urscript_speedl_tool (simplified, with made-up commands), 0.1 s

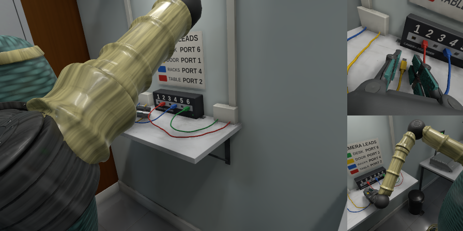R -182 366 1026, 53 42 73, 81 0 -59, 30. Camera 400, -4 36 93, 99 11 0

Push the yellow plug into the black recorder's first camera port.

speedl(in_tool([0.000, -0.001, 0.000, 0.00, 0.00, 0.00]), a=5)
rq_move(187)
